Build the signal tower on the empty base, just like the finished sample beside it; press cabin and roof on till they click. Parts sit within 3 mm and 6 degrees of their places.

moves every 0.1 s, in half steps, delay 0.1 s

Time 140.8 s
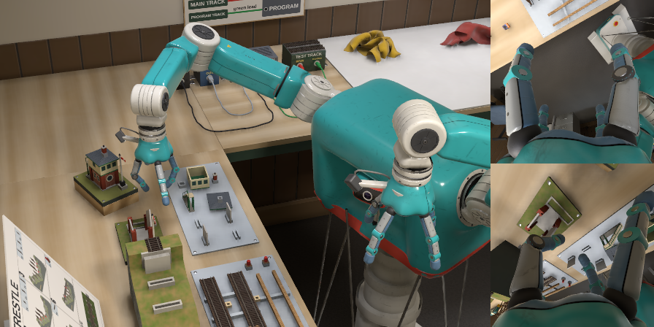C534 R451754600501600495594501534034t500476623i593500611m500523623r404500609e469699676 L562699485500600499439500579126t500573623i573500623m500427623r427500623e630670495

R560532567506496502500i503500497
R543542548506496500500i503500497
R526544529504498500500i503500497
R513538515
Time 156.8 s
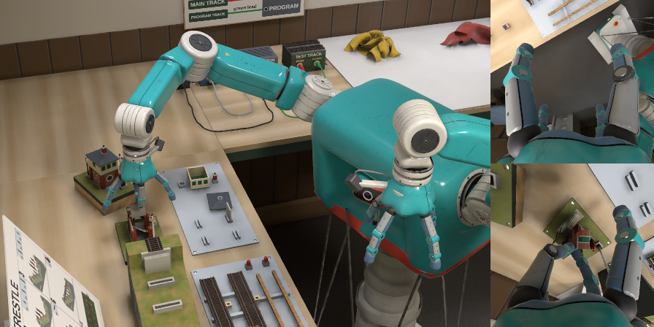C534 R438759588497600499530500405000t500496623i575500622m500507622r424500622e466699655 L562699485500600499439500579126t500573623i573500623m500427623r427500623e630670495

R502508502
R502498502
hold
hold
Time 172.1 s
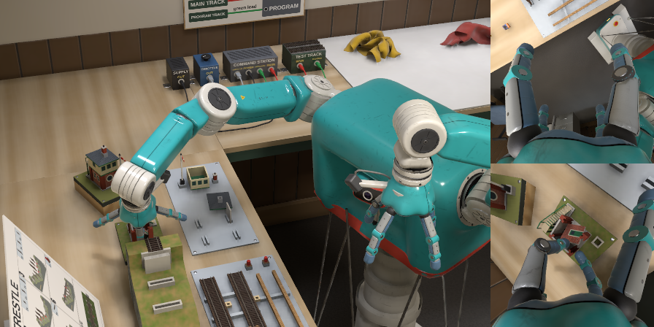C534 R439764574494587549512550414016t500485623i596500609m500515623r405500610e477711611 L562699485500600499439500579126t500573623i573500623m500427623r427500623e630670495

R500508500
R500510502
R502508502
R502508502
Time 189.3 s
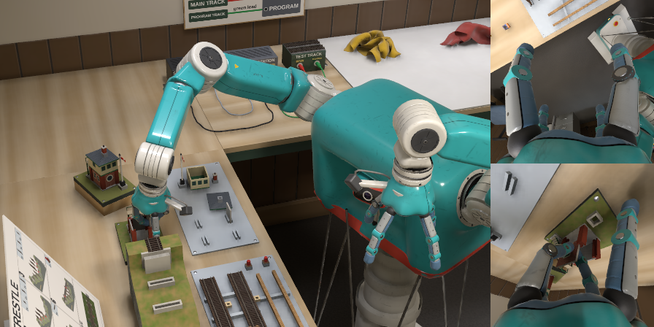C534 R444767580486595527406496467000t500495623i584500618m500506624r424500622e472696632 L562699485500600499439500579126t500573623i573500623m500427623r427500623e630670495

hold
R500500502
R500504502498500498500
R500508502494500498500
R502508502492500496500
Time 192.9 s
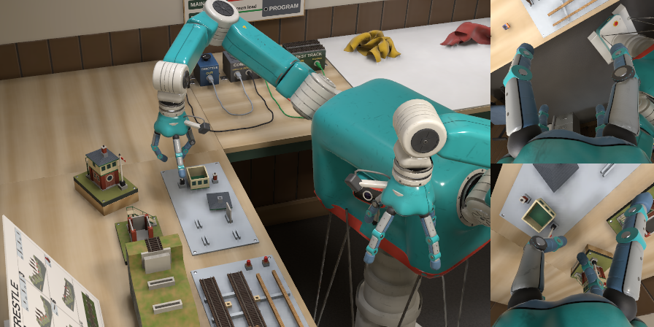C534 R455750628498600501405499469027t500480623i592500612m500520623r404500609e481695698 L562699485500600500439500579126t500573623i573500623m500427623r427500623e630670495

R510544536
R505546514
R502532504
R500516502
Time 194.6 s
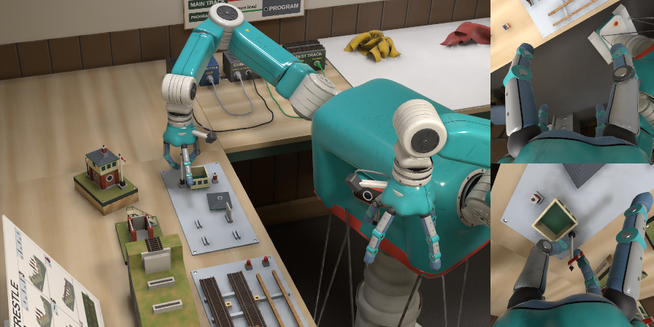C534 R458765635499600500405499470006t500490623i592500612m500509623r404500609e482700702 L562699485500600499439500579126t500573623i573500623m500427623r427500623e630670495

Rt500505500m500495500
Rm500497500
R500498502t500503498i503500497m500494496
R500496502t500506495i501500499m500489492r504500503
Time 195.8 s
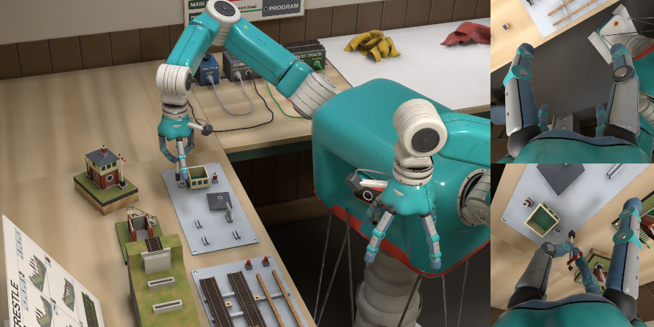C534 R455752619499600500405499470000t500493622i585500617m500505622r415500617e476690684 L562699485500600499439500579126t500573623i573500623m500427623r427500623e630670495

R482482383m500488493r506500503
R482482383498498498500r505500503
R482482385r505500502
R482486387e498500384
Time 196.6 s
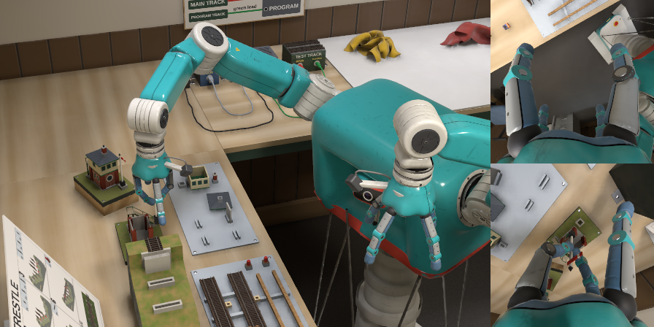C534 R448750574500600500405501469000t500493622i581500620m500505623r425500622e472690642 L562699485500600499439500579126t500573623i573500623m500427623r427500623e630670495

R500538494
R502528500
hold
R500502502
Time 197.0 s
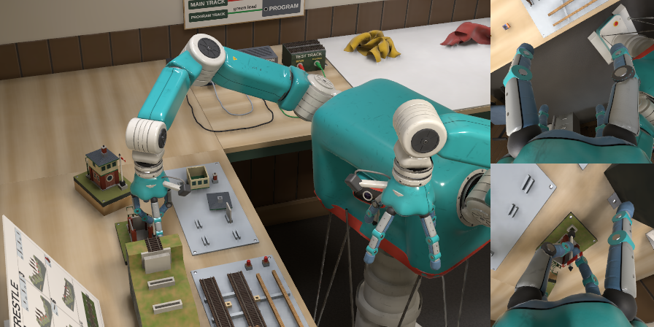C534 R447759571500600500405500469000t500493622i581500620m500505623r425500622e471694639 L562699485500600499439500579126t500573623i573500623m500427623r427500623e630670495

hold
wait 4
R502498502
R500502500502502498500
R498506500
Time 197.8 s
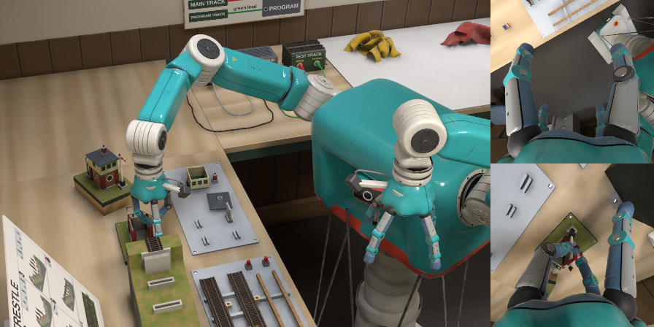C534 R447759571500600500405500469000t500493622i581500620m500505623r425500622e470695638 L562699485500600499439500579126t500573623i573500623m500427623r427500623e630670495

R498506500
R500504502
R502504502
R502504500
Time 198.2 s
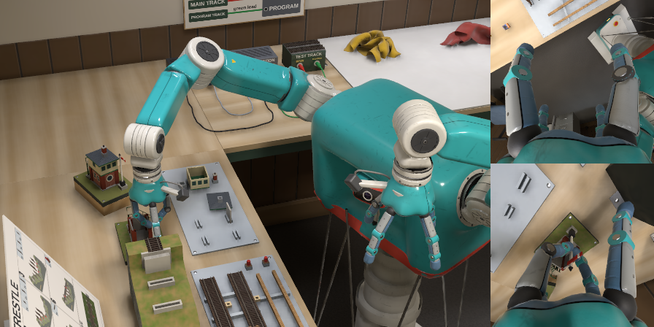C534 R447761571501600501405501470000t500493622i581500620m500505623r425500622e470696638 L562699485500600499439500579126t500573623i573500623m500427623r427500623e630670495

R502506500
R502508502
R500506502
R500502502
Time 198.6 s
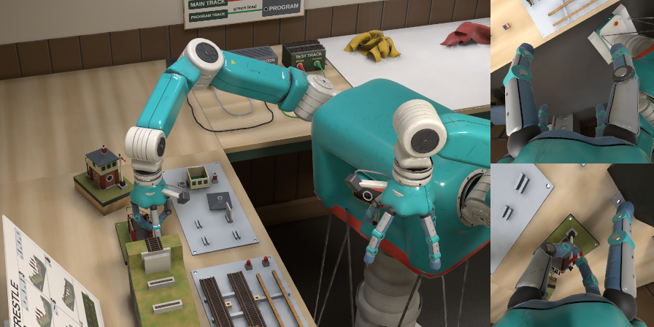C534 R447763571501600501405501470000t500493622i581500620m500505623r425500622e470697638 L562699485500600499439500579126t500573623i573500623m500427623r427500623e630670495

hold
hold
hold
R500496500t500505498i502500499m500493497
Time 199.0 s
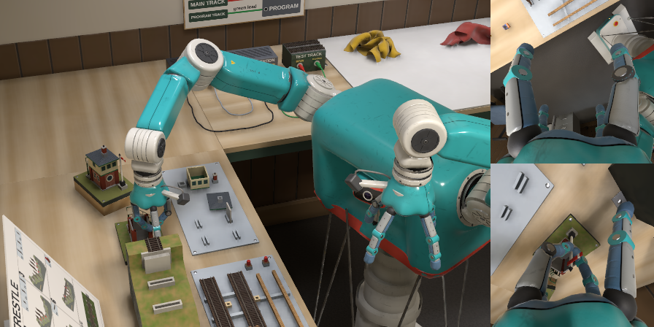C534 R447763571501600500405501470000t500493622i581500620m500505623r425500622e470697638 L562699485500600499439500579126t500573623i573500623m500427623r427500623e630670495

Rt500501500i501500500m500499500
R502494500t500499500m500501500
R502492502t500497499m500502499e504492498
R502482502t500496499m500503499
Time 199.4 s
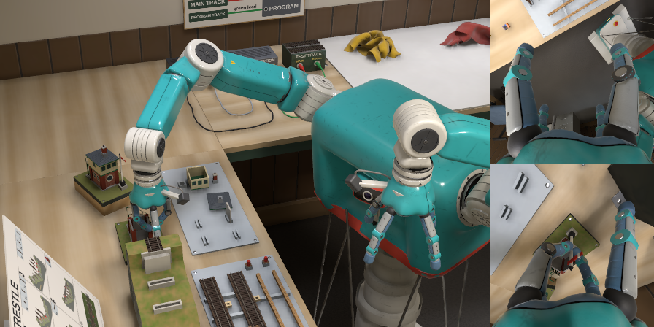C534 R446763571501600501405501470002t500491623i581500620m500507623r425500622e470696638 L562699485500600499439500579126t500573623i573500623m500427623r427500623e630670495

R502468500500498500500t500492500i503500498m500508500r495500498
R500446500500492500500t500492501i509500494m500510501r490500495
R504430504500480500500r485500492
R519430513500450500500i508500495m500506500
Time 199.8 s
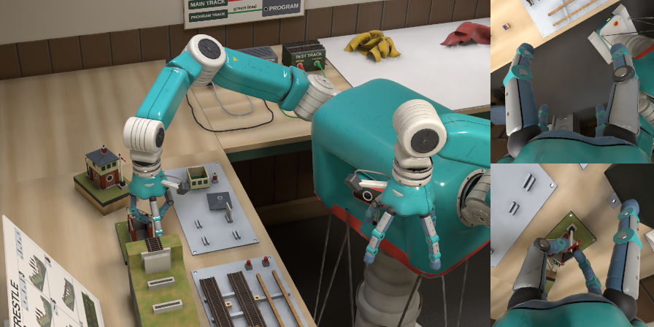C534 R447753571501600500407501463019t500483623i587500616m500515623r416500618e472693638 L562699485500600499439500579126t500573623i573500623m500427623r427500623e630670495

R533446524500422500500i505500496m500503500r489500492e506474534
R544474534500408500500t500499500i504500497e500482544
R552498535500404500500r495500496e495496550
R552514535500402500500i503500497r497500497e491506549
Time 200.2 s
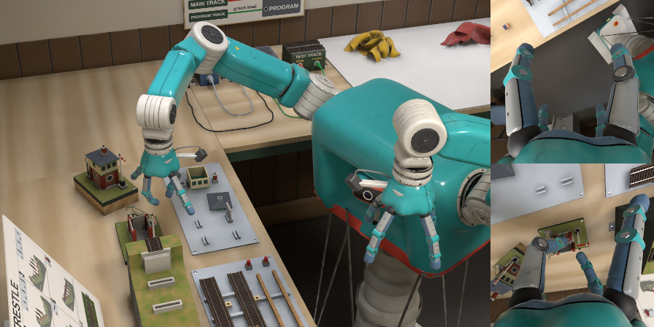C534 R455747577500600501448501415023t500482623i592500613m500518623r406500610e472689647 L562699485500600499439500579126t500573623i573500623m500427623r427500623e630670495

R548514534500402500500i503500497e492506544
R548510534500402500500i503500497r499500499e494508540
R546510534500402498500i503500497e494510536
R544510534502404498500e494512534
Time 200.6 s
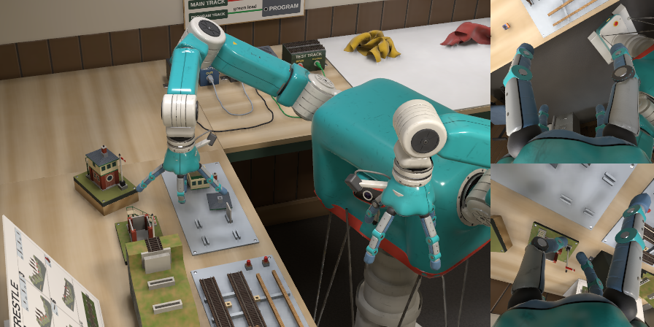C534 R465750584499600500518500402023t500482623i591500613m500518623r404500608e470691657 L562699485500600500439500579126t500573623i573500623m500427623r427500623e630670495

R546510534502402498500e496510532
R548512534500402500500e496512532
R548512532500402500500e498510530
R548512534500402498500
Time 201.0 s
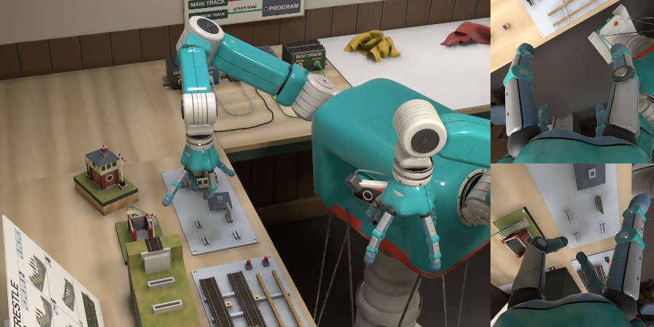C534 R475753591499600500579501439023t500482623i591500613m500518623r404500608e469693663 L562699485500600499439500579126t500573623i573500623m500427623r427500623e630670495

R550512535500404498500
R548518536500410500500
R546526532502418500500e497510520
R535536524502430500500e497512510
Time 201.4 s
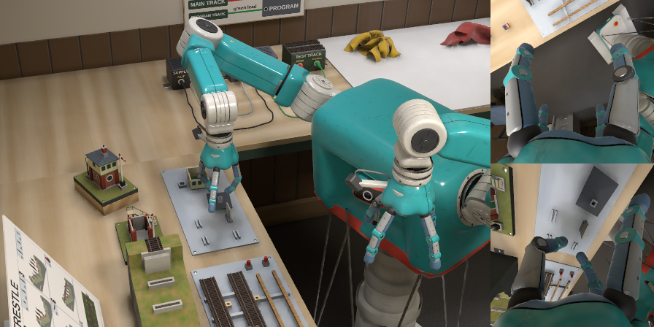C534 R485757599500600500600500501023t500482623i591500613m500518623r404500608e469696669 L562699485500600499439500579126t500573623i573500623m500427623r427500623e630670495

R521542515500444500500
R510540507500464498500
R504530504500482498500
R502516502500494500500
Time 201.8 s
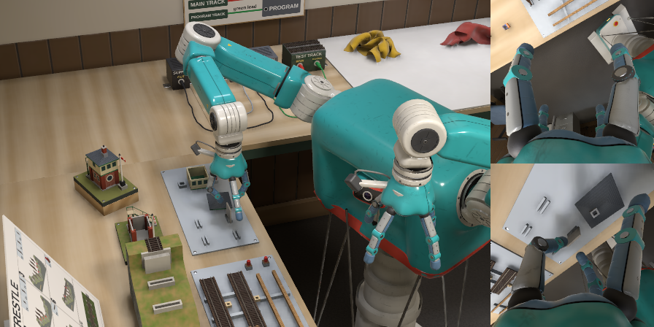C534 R488766601500600500595500531023t500482623i591500613m500518623r404500608e467700669 L562699485500600499439500579126t500573623i573500623m500427623r427500623e630670495

hold
hold
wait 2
R502508502t500505500i505500495m500495500
R502520504
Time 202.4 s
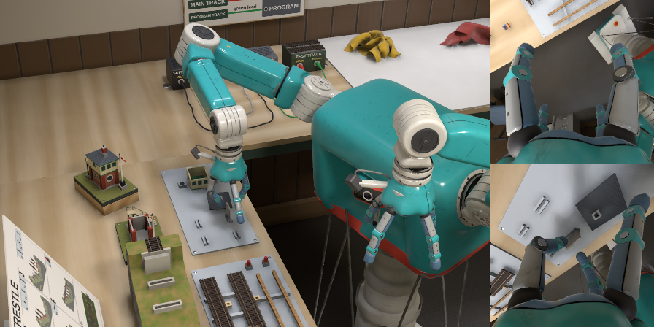C534 R488767601500600500595500531023t500482623i591500613m500518623r404500608e467701669 L562699485500600499439500579126t500573623i573500623m500427623r427500623e630670495

R502524504t500505500m500495500
R500518502t500505500m500495500
R500508500t500505500m500495500
Rt500505500m500495500
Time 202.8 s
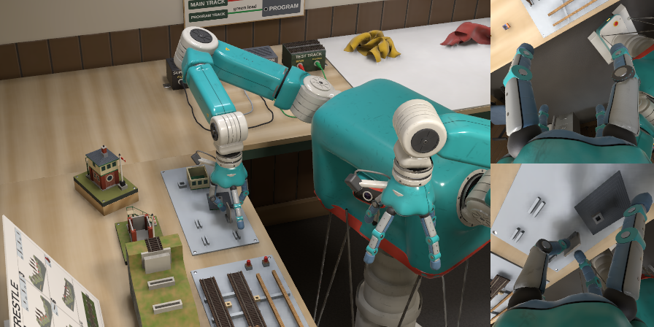C534 R488772601500600500595500531011t500488623i592500612m500512623r404500608e466703669 L562699485500600499439500579126t500573623i573500623m500427623r427500623e630670495

R502498500t500505500m500494500
Rt500505500m500494500
Rt500505500m500494500
Rt500504497i504500497m500493496r501500501
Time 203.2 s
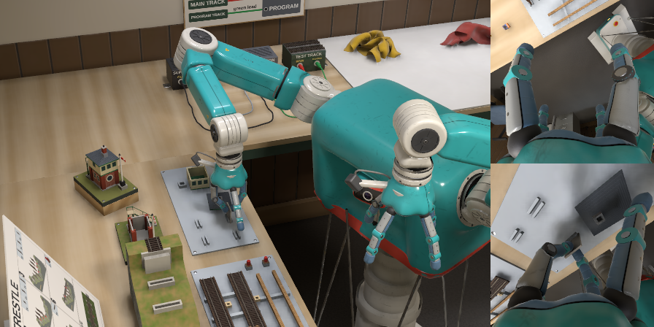C534 R488772601500600500595500531000t500494624i592500612m500507624r404500608e466703668 L562699485500600499439500579126t500573623i573500623m500427623r427500623e630670495

Rt500508494i501500499m500487491r505500504
Rt500511492i498500502m500483487
R500496502i494500504m500484489r505500504
R500486502i495500504r505500504
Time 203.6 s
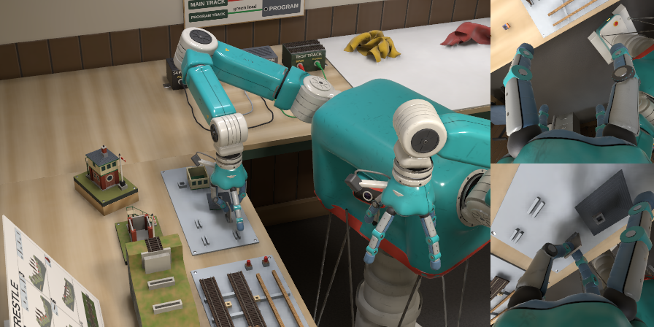C534 R488772601500600500595500531000t500494623i592500612m500506623r408500612e466703669 L562699485500600499439500579126t500573623i573500623m500427623r427500623e630670495

R500472500500502500500i495500504r505500504
R490452495500514500500i494500504r506500504
R471438485500532500500r506500504e510474499
R440438469500556500500i497500502r506500504e507476488
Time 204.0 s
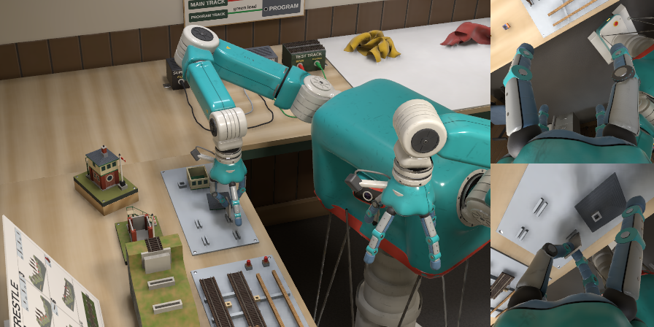C534 R486765600500600500597500524000t500494623i585500617m500506623r413500616e467699669 L562699485500600499439500579126t500573623i573500623m500427623r427500623e630670495

R415444454500576500500i497500502r506500503e503482472
R401452447500590500500i497500502r506500503e500488458
R399456447500596502500e499490450
R401460449500596502500i499500500r505500502e501490442
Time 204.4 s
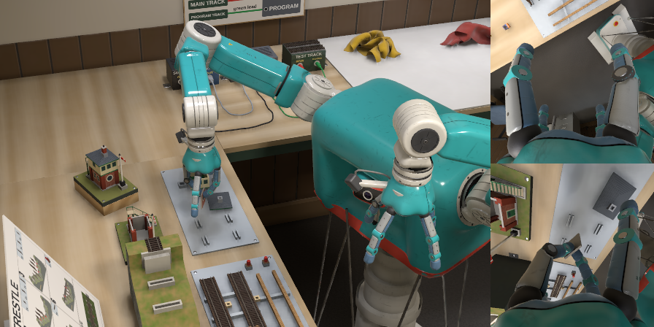C534 R468754590501600500594500466000t500494623i582500619m500506623r421500620e468696661 L562699485500600499439500579126t500573623i573500623m500427623r427500623e630670495

R403462449500594502500e503492434
R405478449500586502500e502502430
R414498454500574502500i497500501e500514428
R436524467500554502500e497524446
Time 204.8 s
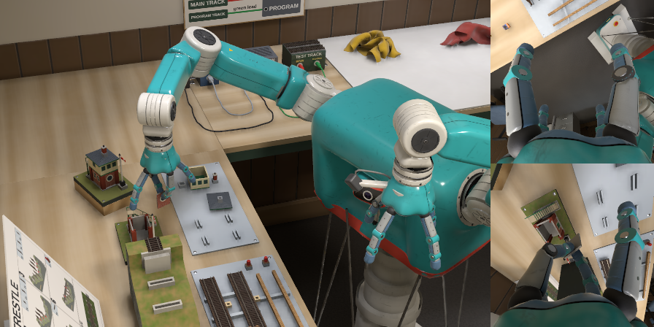C534 R447748579500600500552500415000t500494623i581500619m500506623r424500621e468696646 L562699485500600499439500579126t500573623i573500623m500427623r427500623e630670495

R463544482500536502500i496500502e494526468
R484542493498520502500e495516490
R496530498498508502500e496510500
R500514500
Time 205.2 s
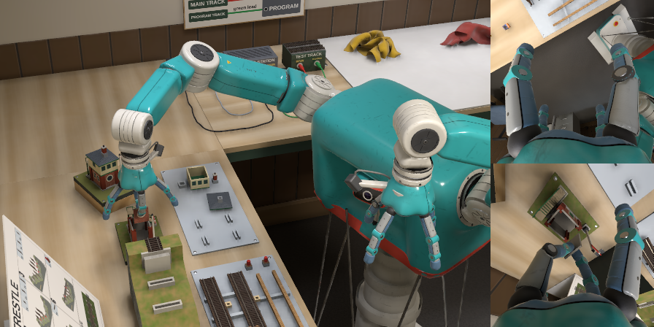C534 R440756575500600500531500405000t500494623i577500621m500506623r425500621e467700642 L562699485500600499439500579126t500573623i573500623m500427623r427500623e630670495

hold
hold
hold
hold
hold
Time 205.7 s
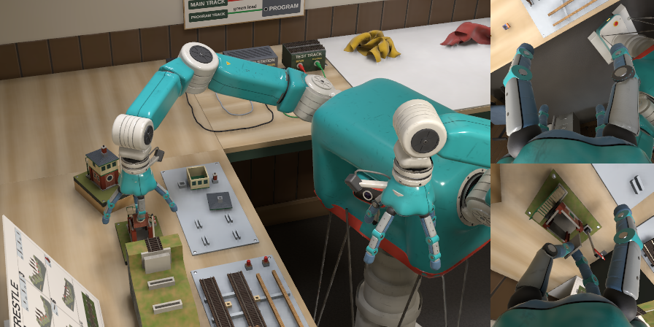C534 R439758575500600500531500405000t500494623i576500622m500506623r425500621e467701642 L562699485500600499439500579126t500573623i573500623m500427623r427500623e630670495

hold
R502498502
R502500504498500500500
R502502504
R502502502
R502504500
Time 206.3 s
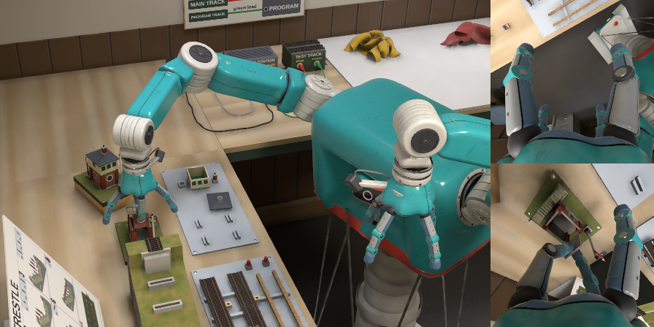C534 R440759575500600499531499405000t500494623i576500622m500506623r425500621e467701643 L562699485500600499439500579126t500573623i573500623m500427623r427500623e630670495

R502504500
R502504502
R502506502
R500504502
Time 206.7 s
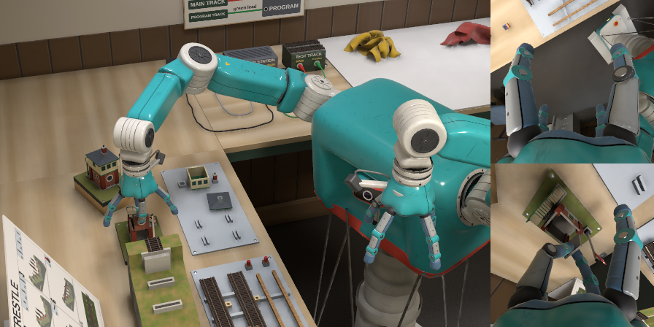C534 R440760575500600499531499405000t500494623i576500622m500506623r425500621e467702643 L562699485500600499439500579126t500573623i573500623m500427623r427500623e630670495

hold
hold
hold
R502508500
R502520500
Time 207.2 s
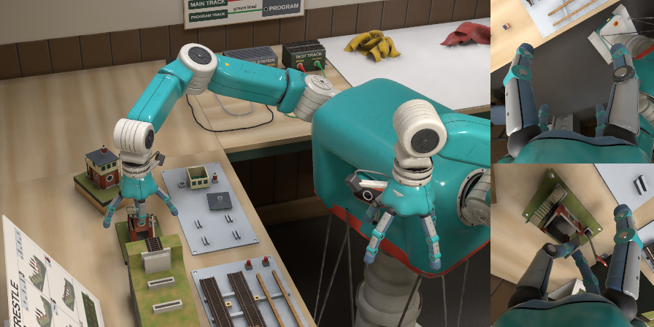C534 R440761575500600499531499405000t500494623i576500622m500506623r425500621e466702643 L562699485500600499439500579126t500573623i573500623m500427623r427500623e630670495

R502528502
R502528502
R502524502
R502518502
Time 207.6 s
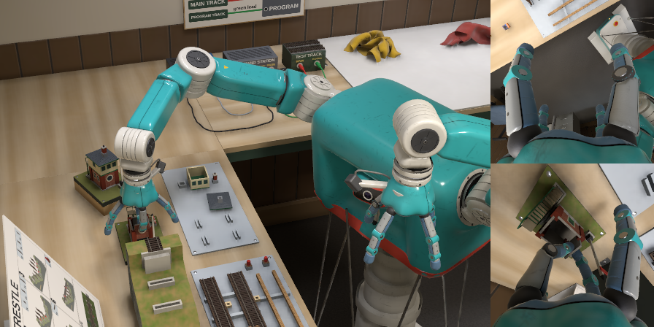C534 R440767575500600499531499405000t500495623i576500622m500506623r425500621e465705643 L562699485500600499439500579126t500573623i573500623m500427623r427500623e630670495

R500508502t500511493i499500500m500485491
hold
hold
Rt500508495m500488493
R502494500t500503499m500496498
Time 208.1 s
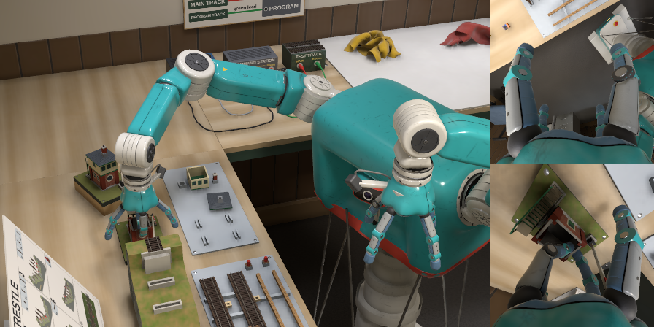C534 R440769575500600499531499405000t500495622i575500622m500506623r425500621e465706643 L562699485500600499439500579126t500573623i573500623m500427623r427500623e630670495

Rt500499500m500501500
R502490502t500498500m500502500
R502480502t500497499m500503499
R502468500t500496499m500504499
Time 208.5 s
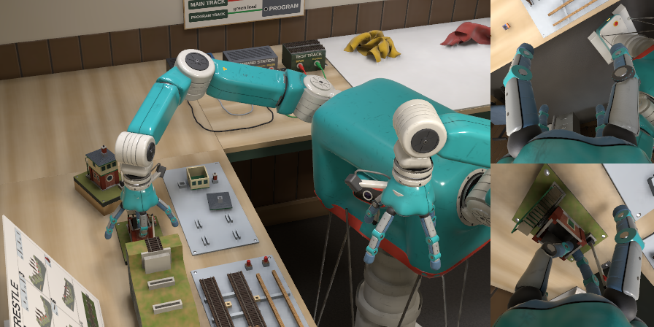C534 R440767575500600499531499405003t500492623i575500622m500508623r425500621e465705643 L562699485500600499439500579126t500573623i573500623m500427623r427500623e630670495

R500450500t500488500i510500495m500512500r491500495
R502434504500502500500t500480501i514500492m500519501r486500492e510472503
R509418522t500475501i512500493m500525501e513458521
R520418543t500473500i511500493m500528500r487500492
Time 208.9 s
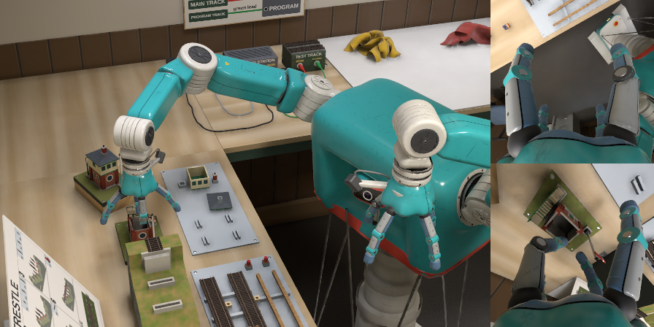C534 R440754577500600499530499405038t500473623i586500616m500524623r414500616e467699645 L562699485500600500439500579126t500573623i573500623m500427623r427500623e630670495

R534452572500502500500t500481500i508500494m500521500r491500494
R543492596i507500495r494500495
R548514608500504500500e510494616
R550518610i503500497r499500499e518498613
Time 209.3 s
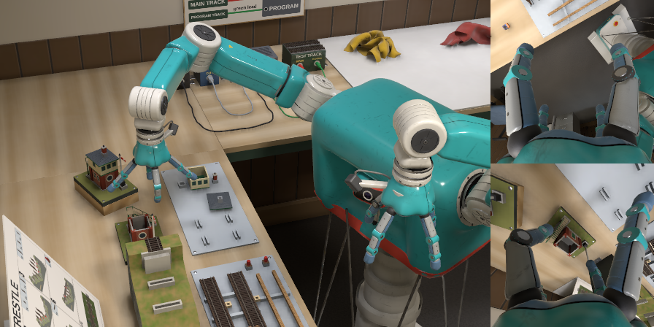C534 R448750595499600499528499404076t500455623i594500611m500544623r406500611e469695666 L561699485500600500439500579126t500573623i573500623m500427623r427500623e630670495

R552520607502502498500i503500497r497500497e524504609
R550520608502504498500r497500497
R548520608i503500497r497500497
R548522606
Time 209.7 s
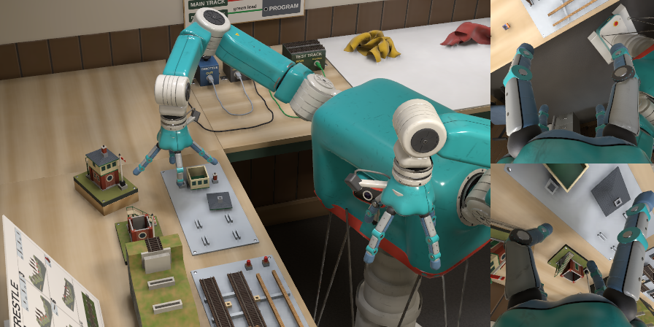C534 R459755619500600499526500403077t500455623i594500611m500545623r407500611e475697690 L562699485500600500439500579126t500573623i573500623m500427623r427500623e630670495

R545524594502502500500
R538530580
R527538557500502498500
R516544535
